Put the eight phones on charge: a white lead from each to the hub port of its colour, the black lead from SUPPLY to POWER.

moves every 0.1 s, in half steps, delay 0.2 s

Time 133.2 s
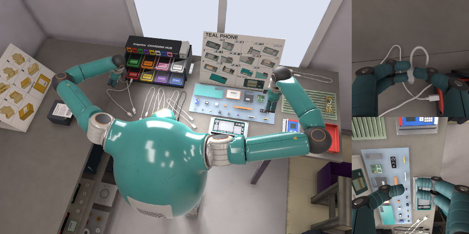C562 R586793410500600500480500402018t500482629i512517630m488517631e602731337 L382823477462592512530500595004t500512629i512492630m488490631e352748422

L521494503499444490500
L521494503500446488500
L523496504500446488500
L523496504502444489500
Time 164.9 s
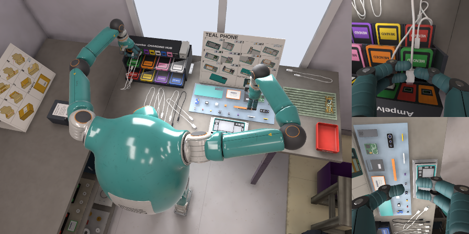C562 R566794414500600500480500402018t500482629i512517630m488517631e583731341 L410806507513599498403513522007t500514629i512493630m488487630e365751443

hold
L505500508498502499500t500486492i500511494m500511494
L508498514498502496500
L508498514
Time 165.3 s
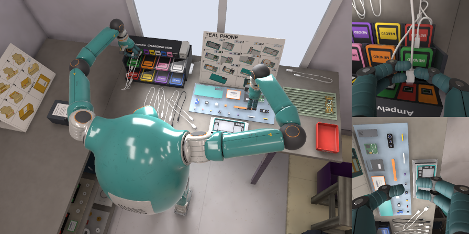C562 R566794414500600500480500402018t500482629i512517630m488517631e583731341 L410806507513599499403513522007t500514629i512493630m488487630e365751443

L503500514
L503500514502500501500
L503500514504500500500
L504500516504500500500
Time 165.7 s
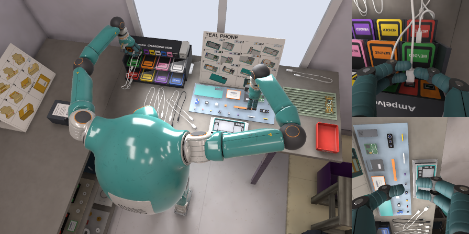C562 R566794414500600500480500402018t500482629i512517630m488517631e583731341 L411806510514599497404515523007t500514629i512493631m488487630e370751444

L505500519504500500500
L504500524506500501500
L505502526
L505502519
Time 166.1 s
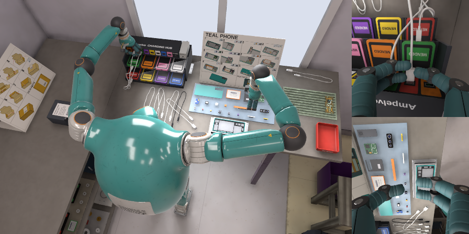C562 R566793413500600500480500402018t500482629i512517630m488517631e582731341 L411806511514599500404513524007t500514630i512493631m488487631e371751444

L504502516
hold
hold
hold
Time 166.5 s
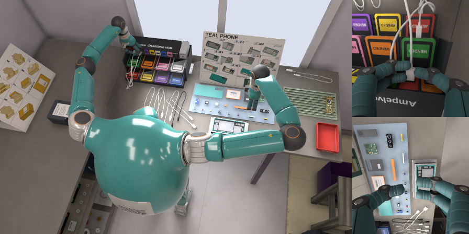C562 R566793413500600500480500402018t500482629i512517630m488517631e583731341 L412806512513599500404513524007t500514630i512493631m488487630e373750445

hold
hold
hold
hold
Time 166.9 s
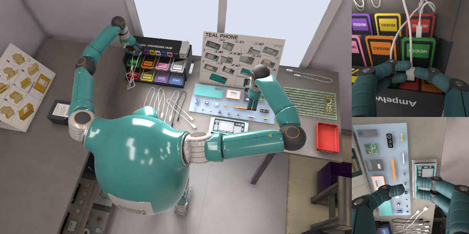C562 R566793413500600500480500402018t500482629i512517630m488517631e583731341 L412806512513599500404513524007t500514630i512493631m488487630e373750445

hold
hold
L502502508m500511494
L500500500t500490494i500506495m500508496
L499500497t500498498i500496499m500500499
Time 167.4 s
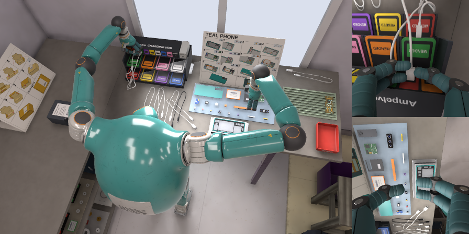C562 R566793413500600500480500402018t500482629i512517630m488517631e583731341 L412806512513599501404513524007t500514630i512493631m488488630e373750445

L499498497t500504500i500489500m500495500
L498484492t500506500i500488500m500494500
L500468481500502500500t500506501m500495500
L511460455500510500500t500503500i500496500
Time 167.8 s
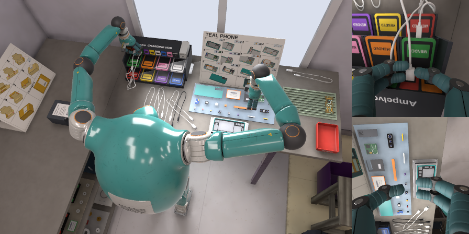C562 R566794414500600500480500402018t500482629i512517630m488517631e583731341 L412805512514599501404513524013t500516630i512488630m488485630e370750445

L521464429499522502500m500499500
L531472414499542502500
L533482413499562502500t500499500
L531486421499570502500
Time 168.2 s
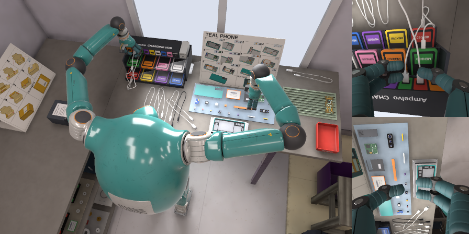C562 R566793414500600500480500402018t500482629i512517630m488517631e583731341 L415797500513599500407512536022t500520630i512481630m488481630e362748443

L530488427499572502500
L526492434499572502500
L524498437500572500500
L523506439502572501500
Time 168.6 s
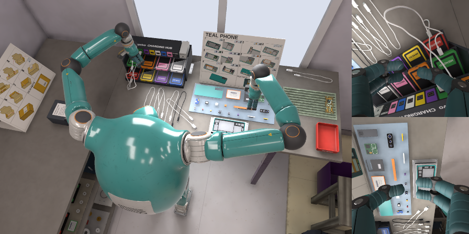C562 R566794414500600500480500402018t500482629i512517630m488517631e583731341 L421794483509599495438510578021t500519630i512481630m488481630e357747441

L519514441502572501500
L514522445500572500500
L508528447500572500500
L506534450503574499500
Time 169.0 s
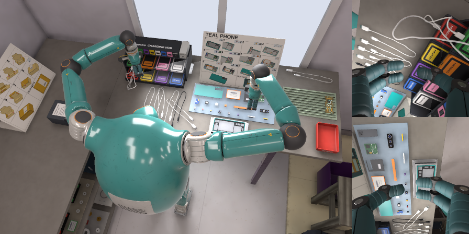C562 R566794414500600500480500402018t500482629i512517630m488517631e583731341 L426796469505600493488508599021t500519630i512481630m488481630e357747441

L505536452503574499500
L505538452501572498500
L505538452501570498500
L504540451502572497500
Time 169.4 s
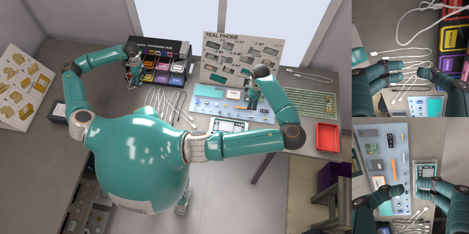C562 R566793414500600500480500402018t500482629i512517630m488517631e583731341 L427804458500600493542506591021t500519630i512481630m488481630e356751440

L504540451502572497500
L502542450502572497500
L504544446502572497500
L506546443502570497500
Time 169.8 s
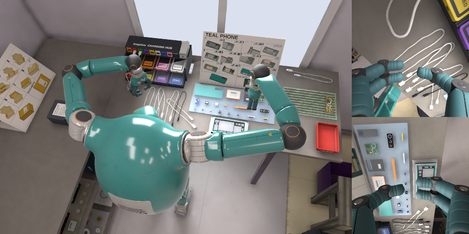C562 R566793414500600500480500402018t500482629i512517630m488517631e583731341 L428813448499600496583504555021t500519630i512481630m488481630e355756439

L504550442500568496500
L503554448499560497500
L503554460499548497500
L503544476499534497500
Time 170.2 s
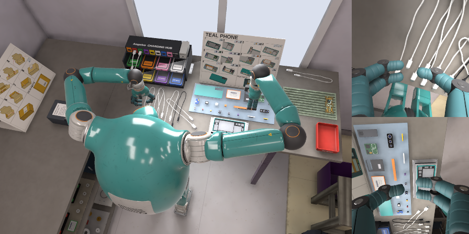C562 R566794414500600500480500402018t500482629i512517630m488517631e583731341 L428824436499600497600501506021t500519630i512481630m488481630e355761438

L501534491501522498500
L499520497500512500500
hold
hold
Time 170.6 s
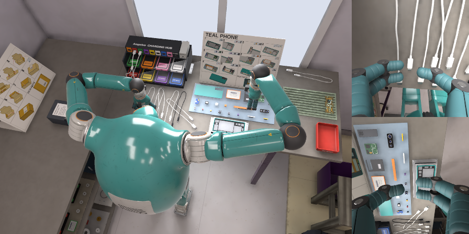C562 R566793414500600500480500402018t500482629i512517630m488517631e583731341 L429833431499600497598500482021t500519630i512481630m488481630e355767437

L502518501t500498500i500503500m500503500
L501538503503500499500t500497498i500502499m500502499e501514498
L499544502503502499500t500498500i500502500m500503500
L500536500t500497498i500503499m500503499
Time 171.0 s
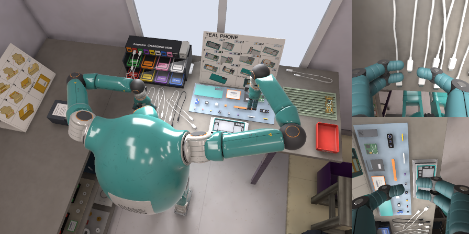C562 R566793414500600500480500402018t500482629i512517630m488517631e583731341 L429836431499600497598500481019t500518630i512482630m488482630e356768436

L500520500t500500501i500501501m500501501
L500506500t500498499i500502499m500502499
Lt500501501i500500501m500500501
hold
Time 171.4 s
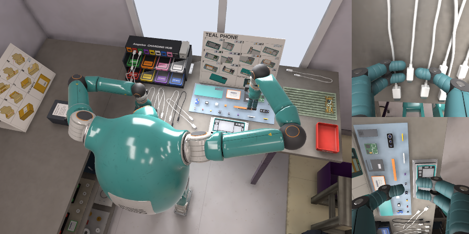C562 R566793414500600500480500402018t500482629i512517630m488517631e582731341 L429842431499600498598500480015t500516629i512485630m488485630e356771436

Li500499501m500499501
L500502500i500499501
L499504502
hold
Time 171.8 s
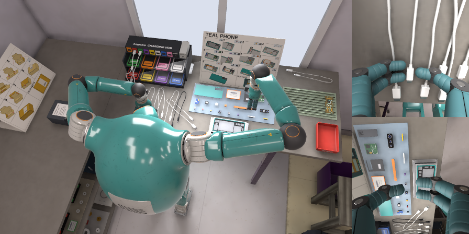C562 R566794414500600500480500402018t500482629i512517630m488517631e582731341 L429842431499600498598500481015t500517629i512485630m488485631e356771436

hold
Lt500495500i500504501m500505500
L499506502
Li500504500
Lt500501500i500505500m500500501
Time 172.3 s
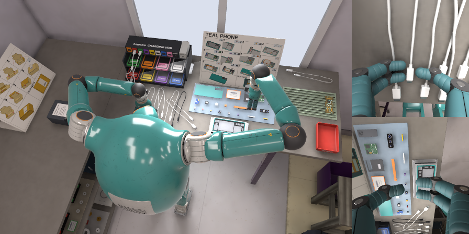C562 R566794414500600500480500402018t500482629i512517630m488517631e583731341 L429842431499600498598500481014t500516629i512485630m488485630e356771436

Lm500499500
Li500504500
Li500504500
Li500504501
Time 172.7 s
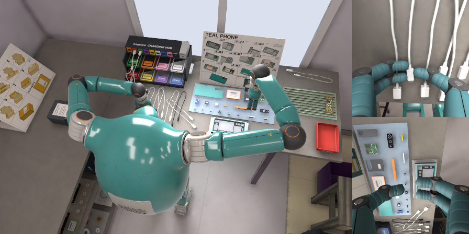C562 R566794414500600500480500402018t500482629i512517630m488517631e582731341 L429842432499600499598500481008t500514629i512490630m488488630e356771436

Lt500498500i500501500m500501500
Lt500493497i500504498m500505498
Lt500488494i500507496m500509496
Lt500488493i500509495m500510495
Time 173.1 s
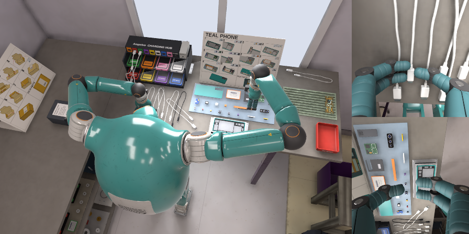C562 R566794414500600500480500402018t500482629i512517630m488517631e582731341 L429842432499600499598500481008t500515629i512492630m488488630e356771436

hold
Lm500510495
Lt500489493
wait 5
L500502500
L498492499
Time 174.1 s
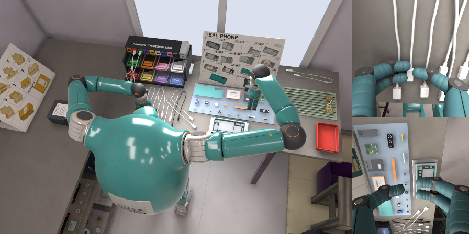C562 R566793414500600500480500402018t500482629i512517630m488517631e582731341 L429842432499600499598500481005t500512628i512492629m488488630e356771436

L498480499
L500476500
L500478500
L500488500
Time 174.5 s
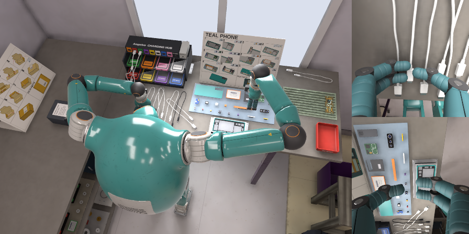C562 R566793414500600500480500402018t500482629i512517630m488517631e583731341 L429839432500600499598500481004t500512628i512492629m488488630e356770436

hold
hold
L506488510
L512474523500496500500
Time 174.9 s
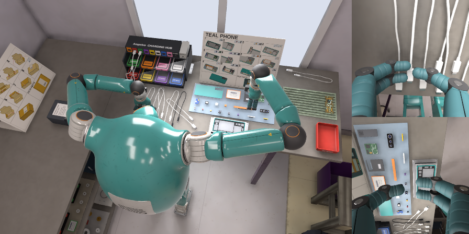C562 R566793414500600500480500402018t500482629i512517630m488517631e582731341 L429837432500600499598500481004t500512628i512492629m488488630e355769436

L515464533500476500500
L515462537500452500500
L512462538500436500500
L507466535500428500500
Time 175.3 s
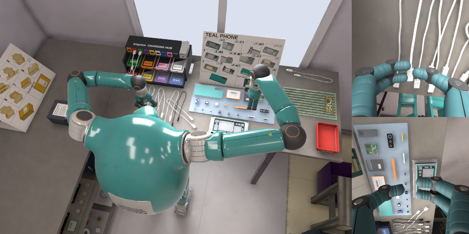C562 R566793414500600500480500402018t500482629i512517630m488517631e582731341 L431831437500600498600500493004t500512628i512492629m488488630e357766438

L503472534501428498500
L498476534501426498500
L492480533500426500500
L489484531502428501500
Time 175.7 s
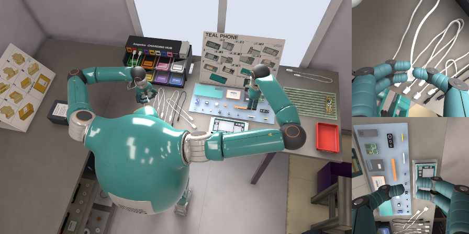C562 R566793414500600500480500402018t500482629i512517630m488517631e582731341 L433824445502600499589499545004t500512628i512492629m488488630e358764439

L484488530502428501500
L483490529502428501500
L479494527500428500500e488494497
L478496529502426501500e487494495
